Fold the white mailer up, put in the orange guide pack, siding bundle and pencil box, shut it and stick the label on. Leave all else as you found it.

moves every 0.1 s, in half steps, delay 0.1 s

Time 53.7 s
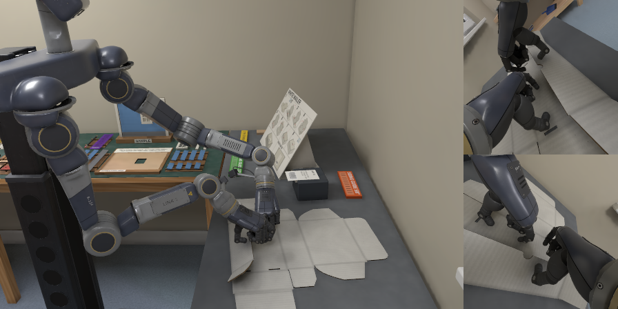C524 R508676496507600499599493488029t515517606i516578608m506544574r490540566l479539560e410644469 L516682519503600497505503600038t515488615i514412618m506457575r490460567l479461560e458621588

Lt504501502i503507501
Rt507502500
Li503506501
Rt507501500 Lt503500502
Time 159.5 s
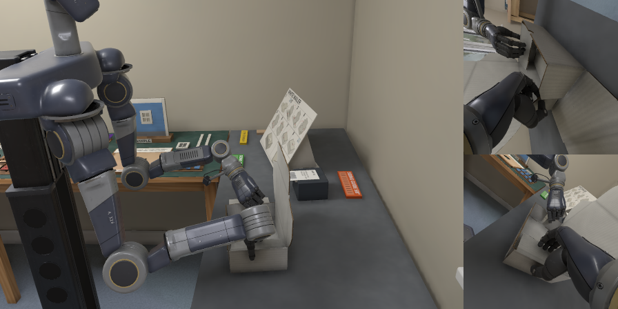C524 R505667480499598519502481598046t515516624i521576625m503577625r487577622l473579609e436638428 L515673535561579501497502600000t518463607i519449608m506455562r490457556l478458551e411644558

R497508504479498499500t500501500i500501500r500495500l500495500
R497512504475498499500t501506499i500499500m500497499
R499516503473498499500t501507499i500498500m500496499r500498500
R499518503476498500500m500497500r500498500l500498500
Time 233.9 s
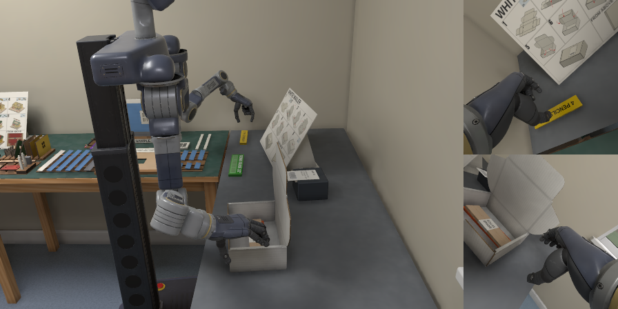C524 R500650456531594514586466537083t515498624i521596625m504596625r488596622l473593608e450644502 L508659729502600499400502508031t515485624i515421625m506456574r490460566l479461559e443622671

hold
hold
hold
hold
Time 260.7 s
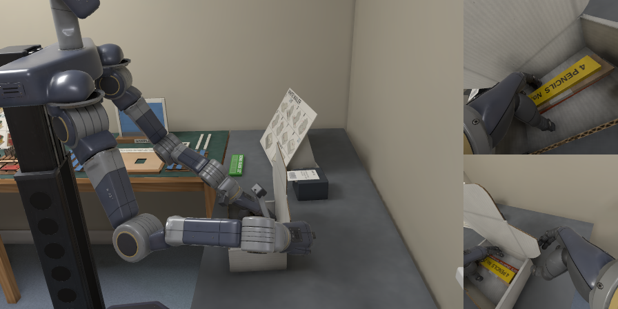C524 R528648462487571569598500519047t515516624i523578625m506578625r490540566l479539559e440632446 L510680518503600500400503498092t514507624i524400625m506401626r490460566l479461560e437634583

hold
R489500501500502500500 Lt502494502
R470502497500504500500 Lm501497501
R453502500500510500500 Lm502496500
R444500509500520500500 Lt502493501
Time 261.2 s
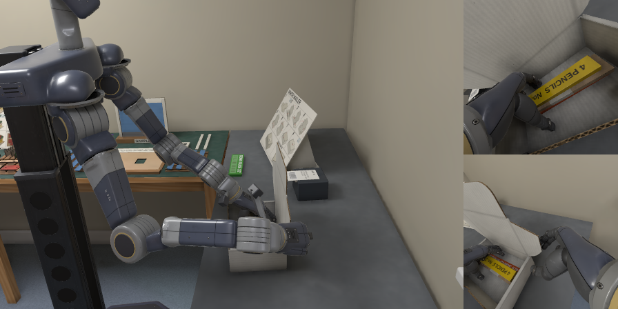C524 R524649462489571570599500516047t515516624i523578625m506578625r490540566l479539559e434635449 L510680518503600500400503498091t514507624i524400625m506401626r490460566l479461560e437634583

R444500522500524500500i500499500
R450498535500524500500 Lt501494501i500502500m501501500
R457498545500524500500i501497500 Lt501490502i500505501m500504500r500500497l500500498
R465500552501524502500i501496500 Lt501489502l501500497
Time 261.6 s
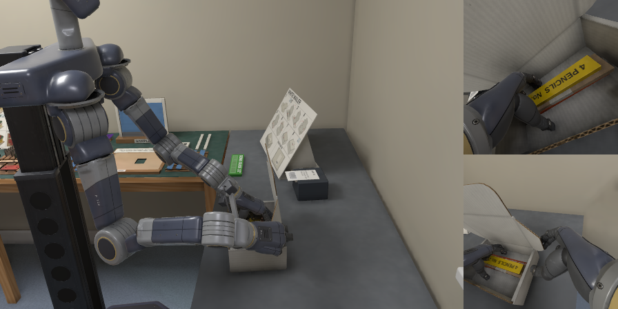C524 R513648466502571570600499497048t515516624i523580626m506578625r490540566l479539559e419643461 L510680518502600500400502497091t514507624i524402626m506401625r490460566l479461560e438634583

R475500559501524502500i501496500 Lt501491502i500501501m500503501r500500497
R486500564500528500500i501496499 Lt501493502i500499500m501502501r500500497l501500497
R496500566500530500500i501496499 Lt501494502m501501501
R506500564500532500500 Lt501495501i500499499r500499498l500499499
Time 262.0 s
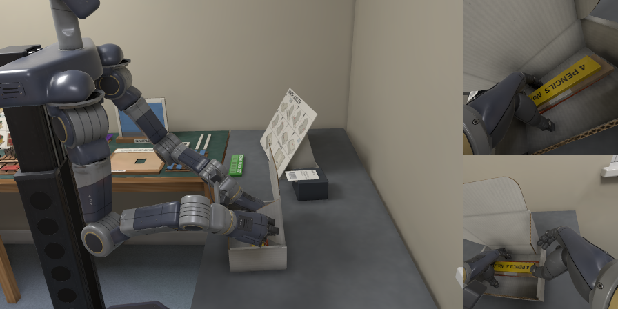C524 R509648478517571568597500475047t515516624i524578625m506578625r490540566l479539559e406645474 L510681518502600500400502498090t514507624i524404626m505401625r490460562l479461556e438634583

R518502560500534500500i501497500 Lt501493501m501502501
R528502555500534500500 Lt501489502i500502500m501504501r500499499l500499499
R533500546502528499500i500500501 Lt501491502i500501501m501503501r500499498l500499498
R533500533502520499500 Lt501493502m500502501
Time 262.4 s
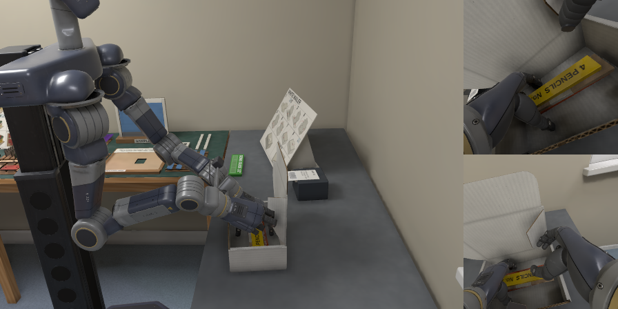C524 R514648489534571562587500451045t515516624i524574625m506578625r490540566l479539559e402644476 L510680518502600500400502498090t514507624i524404626m506401625r490459560l479460554e438634583

R526502521500512500500i500502501 Lt501494501i500499500
R511502510499506498500i500503500 Lr499500501l500500501
Ri500503500 Lt501489502i500501500m501504501r499500500
R501500502i500503500 Lt501490502r500499499l500500499
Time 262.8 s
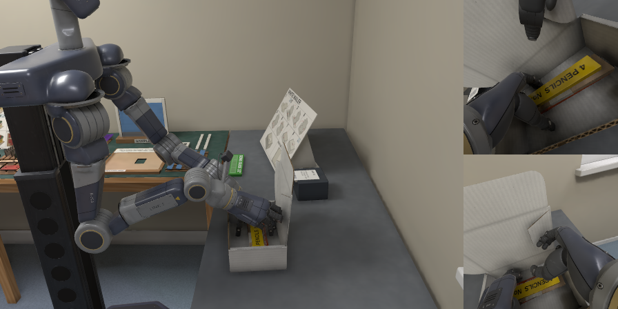C524 R518649493540570559583500444046t515516624i524575625m506578625r490540566l479539559e403644474 L510680518502600500400502498090t514508624i524404626m506401625r490459559l478459554e438634583

Ri500503500 Lt501492502i500500499m501503501
R489500490499494503500i500504500 Lt500495501i500499499m500502500l501500500
R467498473499486503500 Li500498500m500501501r500500501
R449492449500476500500 Lt500496501i500498500r500501503l500501502
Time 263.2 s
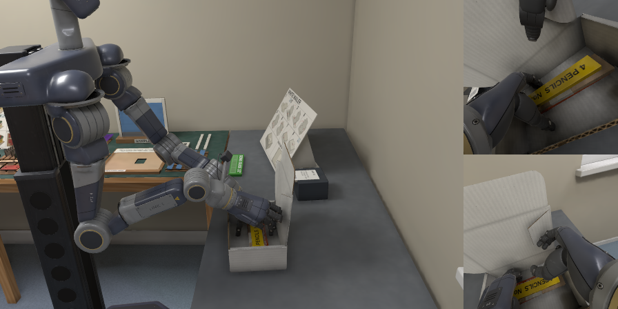C524 R516649491537571560585500447047t515516624i523577625m506578625r490540566l479539559e401644476 L510681518502600500400502498090t514508624i524404626m506402625r490458558l479459553e438634583

R437484428500464500500i501502500 Lm501500501l500501503
R437478419500458500500 L493512503t501496501i500499500l500500502
R448474418500458500500i500499500 L495506503t501498501i500498500m501499501r500500502l500500502
R464478433500466500500i500498500 L495484503t500501500i500497500m500498501l501501503
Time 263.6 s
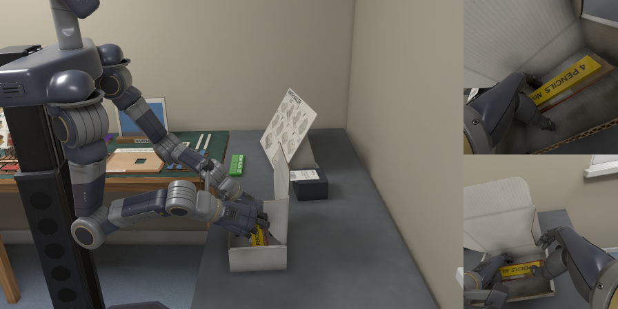C524 R503645476521571567596500470048t515516624i524580625m506578625r490540566l479539559e405645476 L510680518502600500400502498091t515507624i524401626m506401625r490459561l478460556e438634583

R478484458500478500500 L495450503r500500502e512492507
R486490480500490500500i500499500 L496412502m500498500r500500502l500500502e523484507
L495388503r500500502e531478501
R497498504t500491500i500508500m500509500 L496394524492502502500t500493500i500508500m500507500r500501502l500500501e513488518
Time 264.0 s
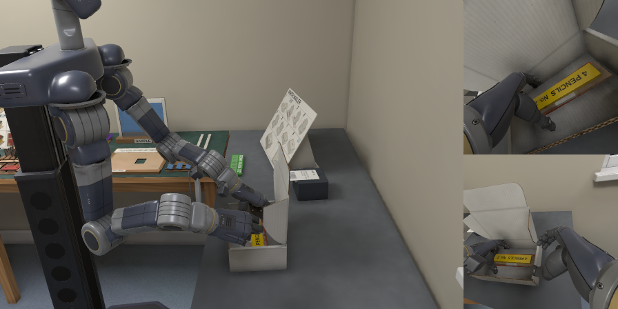C524 R498642468511571570599500484047t515516624i524578625m506578625r490540566l479539559e410645472 L509667518502600500400502498094t515508624i524399626m506399626r490459564l479461559e442631584

R499500507496498500500t500483500i500517500m500517500 L501416562475506503500t500489500i500511500m500511500e476510547
R498504519485496501500t500480500i499517500m500520500 L505442599461510505500t500490499i500509499m500511499e438528565
R494504538470494501500i500513500 L507462621453512504500t500491499i500509499m500511499e416534560
R490506553455492504500i500506500 L507472627449512504500t500488500i500511500m500512500
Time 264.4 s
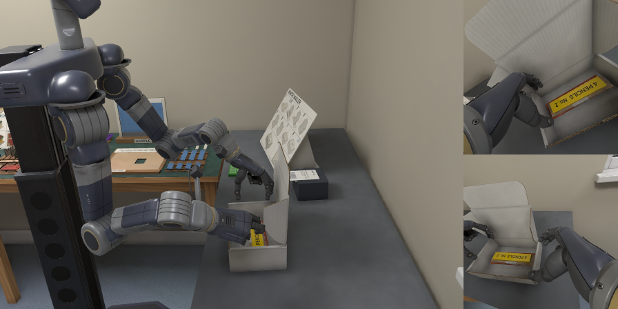C524 R498643470510576564599499486084t515497625i524595626m506597625r490540566l479539559e408645472 L510650532499598479400499503071t515496624i524411625m506410625r490460566l479461560e430636595

R488508563446490503500 L509476626447510505500t500496500i500501500m500501500
R490510567442488503500 L512478627450510506500t500491500i500503500m500502500r500500499l500500499
R492512568440488504500 L515482624450512506500t500496500i500505500m500505500r499500500l501500500
R514512566445490502500 L536492585457510503500t500496500i500505500m500505500r500500501
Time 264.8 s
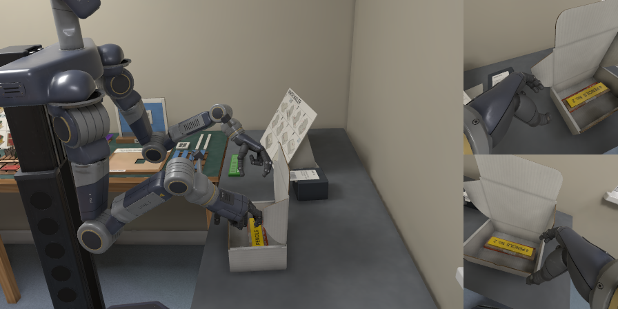C524 R496646483503596528600498495091t515494624i524600626m506600625r490540566l479539559e407645473 L512645559492582443401499511054t515486624i524417625m506417625r490460565l479461559e421638602

R548516564456492501500e572494457 L570510518474506501500t500501500i500501500m500501500r500500501
R565534549472494502500 L575522458489504501500t500492500i500503500m500502500r500500499l500500499
R563556525487498502500 L549522426t500499500i500501500m500502500r499500500l499500500
R541572512 L518514427t500495500i500504500m500504500r500500499
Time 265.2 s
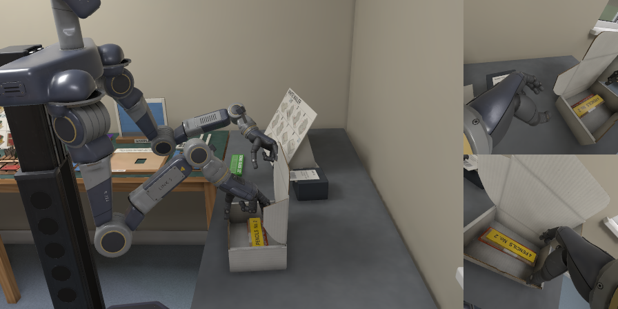C524 R506652495501600500600499502091t515494624i524600626m506600625r490540566l479539559e420643466 L525647561488570430401500516045t515481624i524422625m506421625r490460565l479461559e431633603

R514580502 L500506449t500503500i501500500m500501500r500500501
R497586499 L494502474i500499500m500499500l501500500
R496588497 Li500499500
R499576498 L498500496
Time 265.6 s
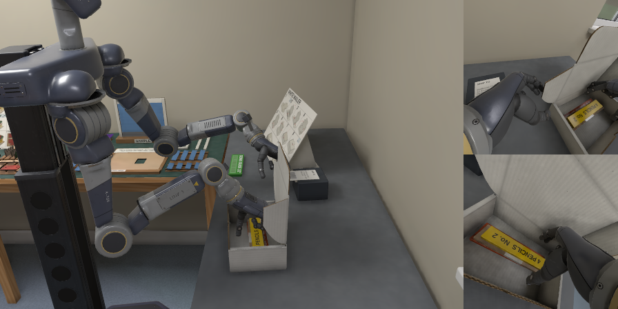C524 R510670496501600500600499502091t515494624i524600626m506600625r490540566l479539559e413644469 L526648552489571430401500516046t515483624i524422625m506422625r490460566l479461560e432633601

R499554498
R496538497
R496526497
R496520500 L497498499
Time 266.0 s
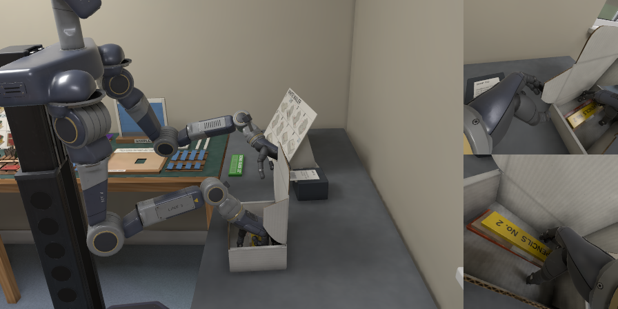C524 R510681496502600500600498502091t515493624i524600626m506599625r490540566l479539559e410644470 L526649552489571430401500516047t515484624i524423625m506422625r490460566l479461560e432633601

hold
Rm501501501
Rt500502501
R493520499
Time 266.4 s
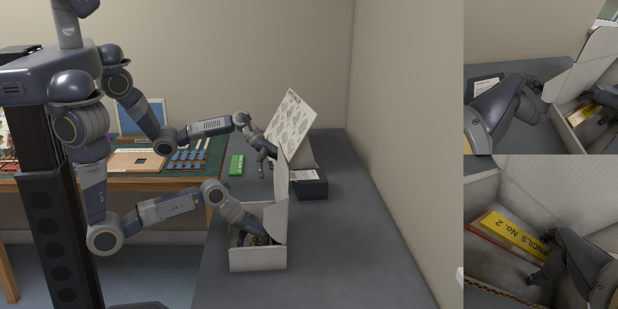C524 R511681496502600500600498501092t515492624i524600626m506599625r490540566l479539559e410644470 L526649552489571430401500516047t515484624i524423625m506422625r490460566l479461560e432633601

Rt500503501
Rt500503501m501502501
Rt500502501m500501501 L501498497
Rt500507502i500497501m500498501r500500499l500500499 L503498496
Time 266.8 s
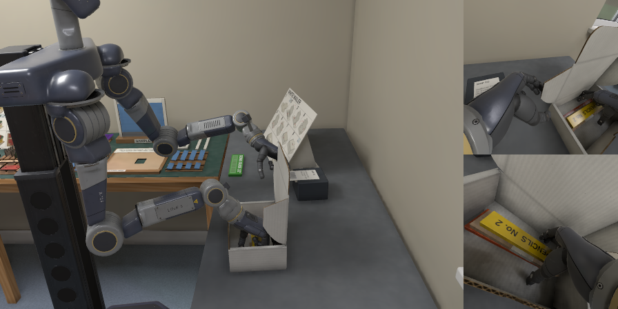C524 R511681496503600500600497501091t515493624i524600626m506598625r490540566l479539559e410644470 L526648552489571430401500516047t515484624i524423625m506422625r490460566l479461560e432633601

Rt500513502i499494501m500494500r500500497l500500497
Rt501517503i499493501m500492500
Rr500500497l501500497
Rt501513502i500498500m500495501r500500497 L496500500
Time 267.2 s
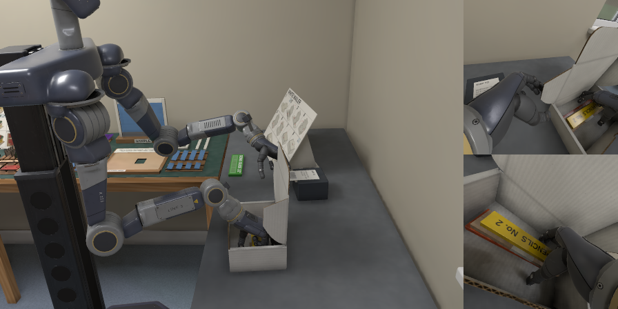C524 R510681496502600500600498501086t515494625i523595626m506596625r490540563l479539556e411644470 L527648552489571430401500516047t515484624i524423625m506422625r490460566l479461560e432633601

Rt501509502i500499500m500499501l501501498 L479500501500496500500
R495520498t500507501i500501500m500500501r500500497l500501498 L460502499500490500500e453524494
Rt500505501i500502500m500502501 L449500491500482500500
Rt500504501i501502500r500501499l500501499 L445498482500478500500
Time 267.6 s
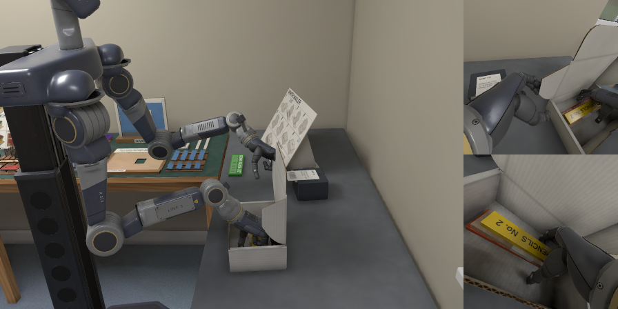C524 R510681496502600500600498501087t514494625i523596626m506595625r490540559l479540554e411644470 L519649551495571430400501508047t515484624i524422626m506422625r490460566l479461560e423638599

Rt501503501i501502500m500503501l500500501 L447498468500476500500
Ri500502499r500501502 L453498458500476500500
Rt501502500l500499502 L463498449499476503500m500501500
Rt501504501i500500499m500503501r500500502 L472500440499476503500i500504500
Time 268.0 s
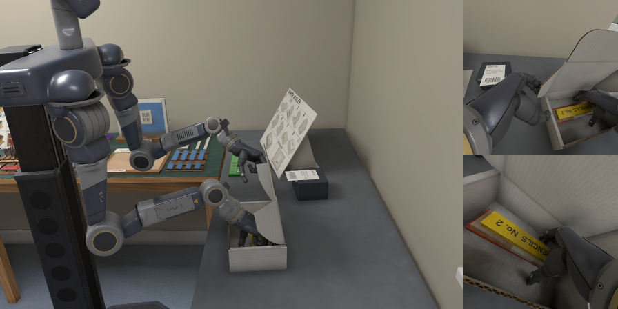C524 R511681496503600500600497501088t514493625i523598626m506595625r490541561l478540555e410644470 L510648544508571430401500488048t515484624i523420626m506422625r490460566l479461560e409643589

L481500436500474500500
L491502435500470500500i501504499
Rt501503500i500501500r500500501l501500501 L502502435500468500500
Rm500504500 L512502437500468500500i501504500
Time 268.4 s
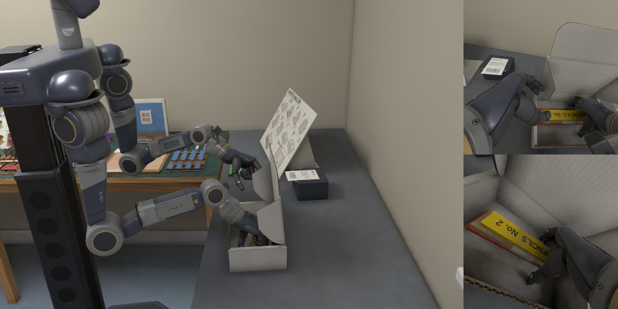C524 R510681496503600500600497501088t514493624i524598625m506595625r490541562l479539556e410644470 L509648532524571433406500465046t515484624i523423625m506422625r490460566l479461560e405644585

Rt501502500r500500501 L525502441500468500500
Rr500500501l500500501 L533502449502468499500
L535502461502474499500i501499500
Ri500501500r500499501l500500501 L530500475500482500500i501498500
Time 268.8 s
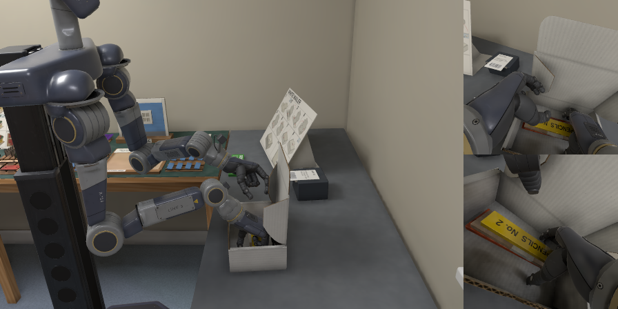C524 R510681496502600500600498502089t515493624i524598625m506595624r490541563l479539557e411644470 L516648522539571441417500445045t515484624i524426625m506422625r490460566l479461560e417642585

Rm500504501 L518500487500490500500i500497500
Rr500500501 Li500497500
Rl500500501 L502500499i500497500
Li501496500
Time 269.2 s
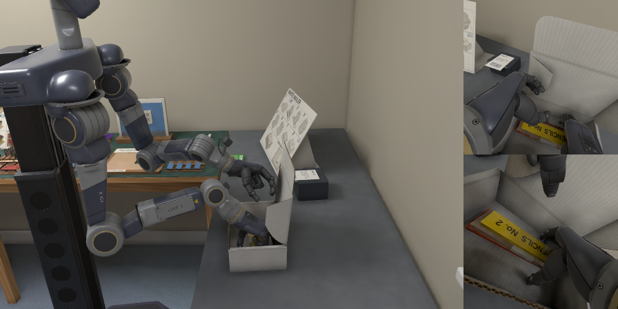C524 R510681496502600500600498502090t515493624i524599625m506595625r490541564l479539558e411644470 L518648520542571443419500441045t515484624i524424625m506422625r490460566l479461560e421641584

hold
Li500496501
Li500497501
L494500505500504500500
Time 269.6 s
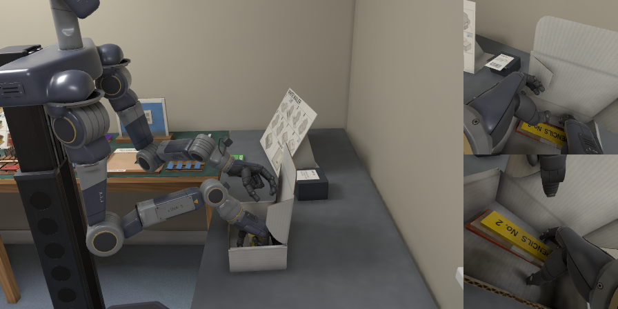C524 R510681496502600500600498502090t515493624i524599625m506595625r490541564l478539559e411644470 L518648520542571443419500441046t515484624i524422626m506422625r490460566l479461560e421641584

L483500515500508500500
L468498526500514500500i500498500
L453496536498520501500
L449492546498524501500
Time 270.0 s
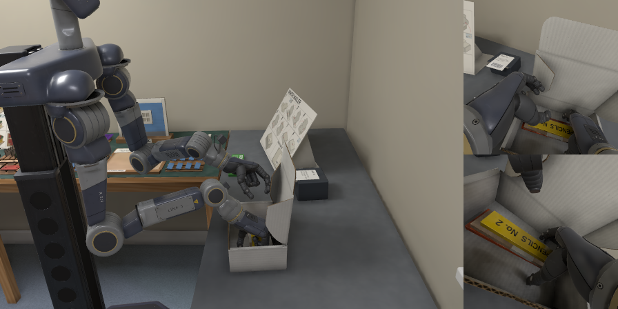C524 R511681496502600500600498502090t515493624i524599625m506595625r490541564l478539559e411644470 L511648526536571439414500450047t515484624i524421626m506422625r490460566l479461560e410644585

L451486556500528500500
R495508498t500502501 L455480564503532501500i500501500
R495490498t500501501i500501501m500505501r500500501 L460478565502534499500i500502500
R497456499t500499500i500502500m500505500l500500501 L472464549507532497500t500498500i500501500m500501500
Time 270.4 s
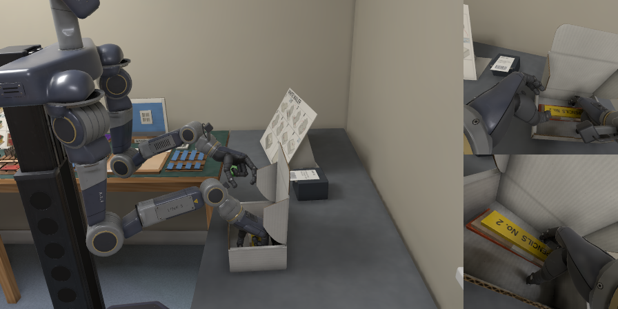C524 R510680496501600500600499501091t515494625i524600626m506599625r490541565l478539559e411645470 L500644539521571432405500470047t515484624i524421626m506422625r490460566l479461560e396645580

R496416502t500498500m500503500r500500501 L484438517520524491500t500492499i500503499m500504499r500500499l500500499
R490394498501496497500 L494424487529516486500t500498500i500502500m500501500r500499500l500499500
R481388493500492496500 L502422468531510485500t501492499i500505499m500504499r500500498l500500499e591488547
R461408483503480492500t500508500i500498499m500491500 L508422461531506485500t500502500i500501500m500500501r500500501l500500501
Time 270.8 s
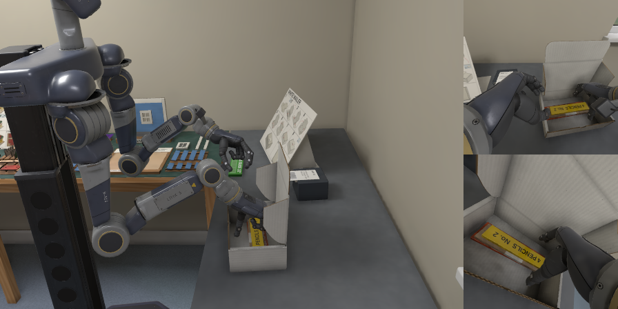C524 R508659495504600500600496504092t515492624i523597627m506602625r490541566l478539559e416644468 L499629539519581444402512485039t515479624i524425625m506425625r490460565l479461559e409643587

R434446469504460485500t500511500i500495499m500488500 L511424462530504484500r500500501
R429476458508448479500t500511500m500488500 L509424458532504483500r500500501
R446490457513446476500t500510500i500498498m500488500 L507422459532504483500
R471502458517448476500t500511500i500494499m500488500 L517430457530504484500
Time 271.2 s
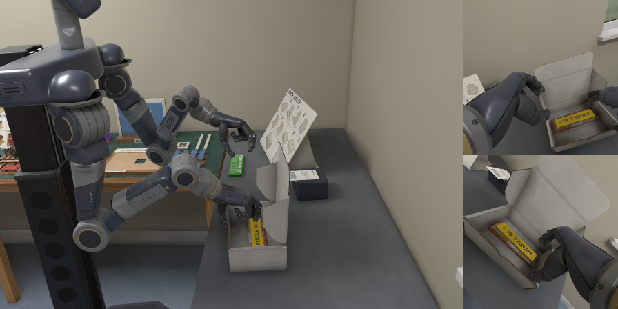C524 R496651487516598510591481537069t515506625i523591626m506587625r490541566l478539559e399644478 L502613531528589464404527493041t515481624i524425625m506425626r490460566l478461560e435634591

R495512461520448477500t500510500i500491500m500495500 L531442454529502486500
R508514461525448477500t500502500i500490500m500496500 L546458452525498488500
R511512462525448477500t500502500i500492500 L556476451522496490500e564444467
R509512463525448477500t500502500i500496500 L563490450519494493500e553448466
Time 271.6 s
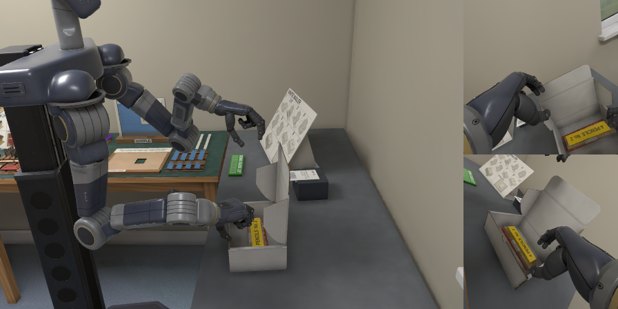C524 R497654480524591535566459563052t515513625i523580626m506579625r490541566l478539559e406645475 L512603521536592483407537498041t515481624i524425625m506425626r490460566l478461560e454621585

R510514464525448479500t500503499i500499499m500497499 L564494452519492493500
R511514464525450479500t501515498i500493499m500492498r500500498l501500498e564486421 L563498455516492492500
R511516464525450479500t500501500i500499500m501500500r500500501l501500500 L558506459514494493500
R510528469522456481500m500503501 L543518469513496494500
